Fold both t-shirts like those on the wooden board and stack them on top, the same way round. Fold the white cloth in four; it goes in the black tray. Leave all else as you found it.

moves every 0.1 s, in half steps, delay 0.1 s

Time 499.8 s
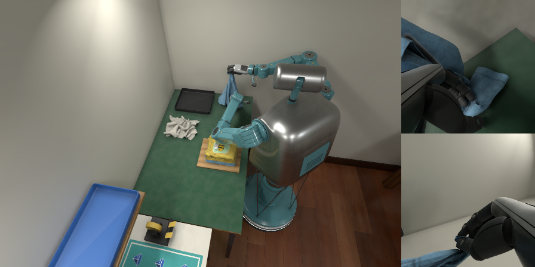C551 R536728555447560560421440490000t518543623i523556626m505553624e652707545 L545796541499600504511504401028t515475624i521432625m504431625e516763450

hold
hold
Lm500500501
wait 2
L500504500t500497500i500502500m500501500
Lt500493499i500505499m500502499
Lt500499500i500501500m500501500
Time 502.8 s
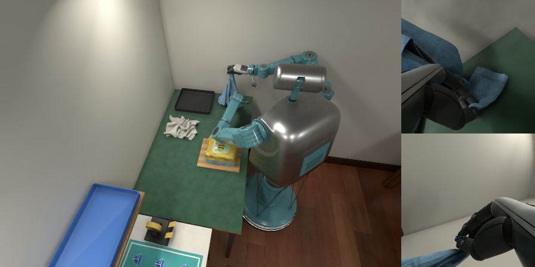C551 R536728555447560560421440490000t518543623i523556626m505553624e652707545 L545797542499600505511505401001t516458622i520443624m504441624e516763450

Lm501503499
hold
hold
hold
L500506500
hold
L500504500
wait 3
R501498499 L493492493500500500500
R503498497 L486480486504502501500
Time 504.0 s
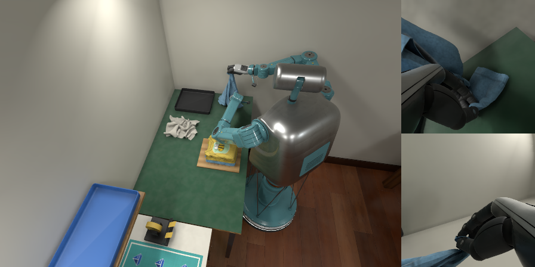C551 R536728555447560560421440490000t518543623i523556626m505553624e652707545 L545797542499600505511505401001t516458622i521443624m505442623e516763451

R504496496 L476466479509504503500i499509497
R506496494501500499500 L472456475511506506500
R507496496 L469454472513508507500
R510498499 L466456472513510507500m500502500
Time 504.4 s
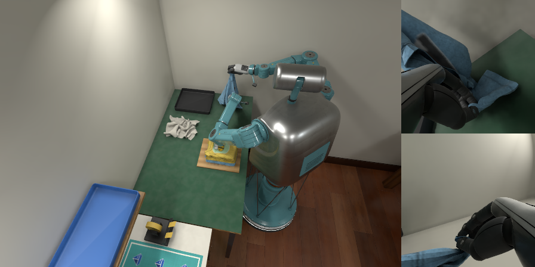C551 R537727555447560560420440490000t518543623i523556626m505553624e653706545 L540791538497599510508510401000t516458622i520443624m505443623e511763446

R513496501 L462458473514510508500
R516494501 L459460473514510508500
R516494501 L457464472514510508500t501489496i500510497
R517494503 L455464472514510508500
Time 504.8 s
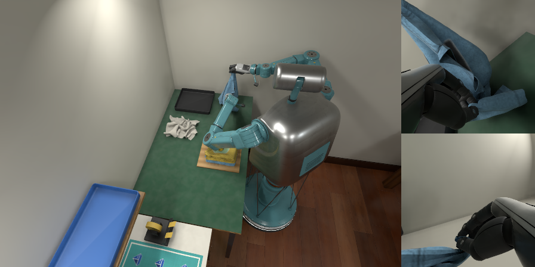C551 R540726555448560560420441490000t518543623i523556626m505553624e656705545 L532782532492598521500521402000t516457622i520443624m505444623e502762438

R520494503 L455464472514510508500
R520494503 L455464475514510508500t501489496i500511496m500502500
R520494503 L457462478514510508500
R521494504 L457460480514510508500t501488495
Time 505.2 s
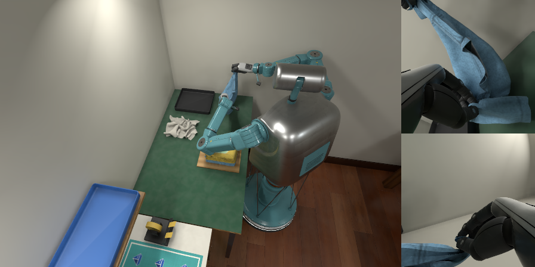C551 R543725555447560560420441489000t518543623i523556626m505553624e660705544 L523774527488594531492531405000t516457622i521443625m505443624e494759428

R521496504 L460458480514510508500m500503499e463470461
R521496504 L463456483514510511500e464468462
R521496504 L462456485514508511500
R521494504 L463454486513508513500
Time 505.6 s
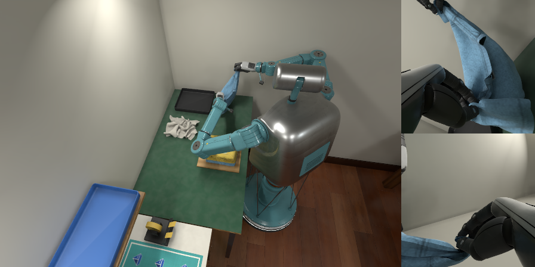C551 R548724556448560560420441490000t518543623i523556626m505553624e664704543 L514765523484589542482539410000t516457622i522443625m505445624e486753420

R523494506 L466454486513510513500
R524496507 L466450486514510511500
R524496507 L465450487514508511500
R523496506 L466448489514508511500
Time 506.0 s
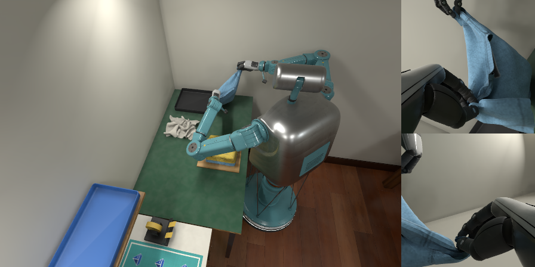C551 R553723557448560560420441490000t518543623i523556626m505553624e670704542 L507755521480583552473546415000t516457622i522443625m505445624e481747412

R523496508 L470452490513508513500
R521496507 L475458494511508511500
R517496506e518492493 L480466497510506507500
R513498504e511492494 L484474496507504504500
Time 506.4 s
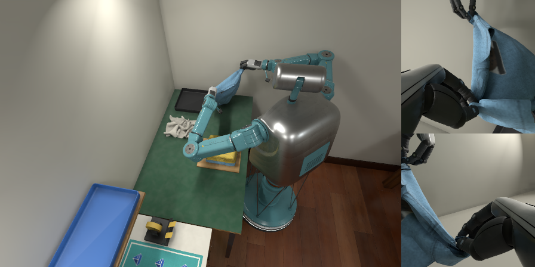C551 R557722558447560560420441489000t518543623i523556626m505553624e675704540 L500744519476576561464551422000t516457622i522442625m505445624e478741407

L491486497
hold
hold
hold
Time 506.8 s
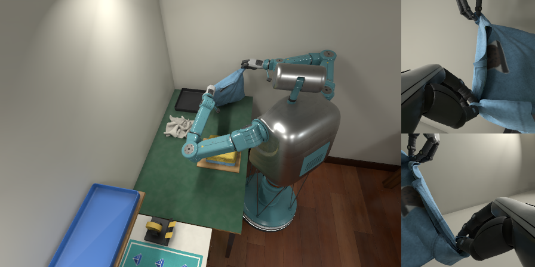C551 R559722559447560560420441490000t518543623i523557626m505553624e676703540 L498741519476573563461553424000t516457622i522442625m505445624e477738405

hold
hold
hold
hold
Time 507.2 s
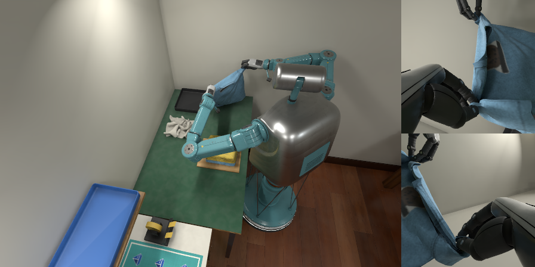C551 R559722559448560560420441490000t518543623i523557626m505553624e676703540 L498741519476573563461553424000t516457622i522442625m505445624e477738405

hold
hold
hold
hold
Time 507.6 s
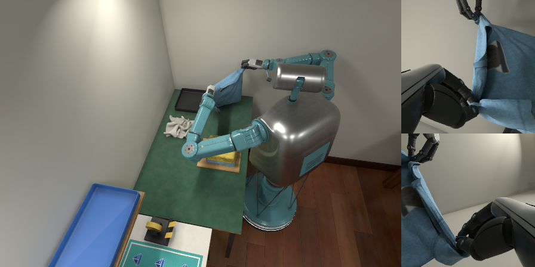C551 R559722559448560560420441490000t518543623i523557626m505553624e676703540 L498741519476573563462553424000t516457622i522442625m505445624e477738405

hold
hold
hold
hold
